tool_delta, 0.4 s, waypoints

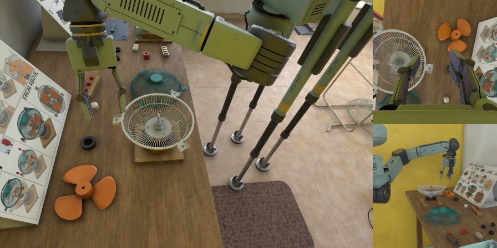R -144 383 349, 11 92 -37, -96 1 -28, 60. Base. Camera 575, 8 77 63, 99 -10 0

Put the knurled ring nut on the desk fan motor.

R448560530505473480500 B500500500
